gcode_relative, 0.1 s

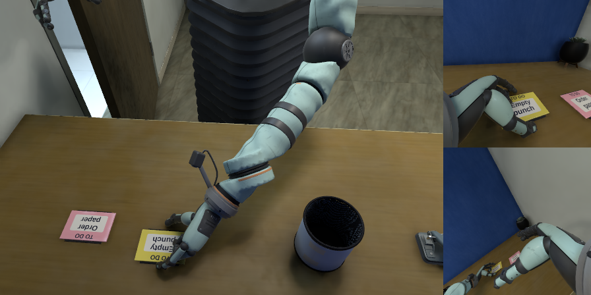R 508 19 282, -4 96 -29, 100 2 -8, 81, tips 13 -10 103, 18 89 104, 3 90 105. L 595 392 12, 54 -54 -64, -71 -71 0, 46, tips 13 1 103, 13 -79 103, 5 -37 62. Camera 669 642 545, -42 -51 -75, -76 65 -1

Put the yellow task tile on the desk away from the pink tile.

T2 G91 G1 X0.6 Y-0.7 Z-2.6 A0.0 B0.0 C0.0 S41.2
T2 M100 (thumb) 0.0 -2.0 -3.0
T2 M100 (index) 0.0 2.5 -3.0
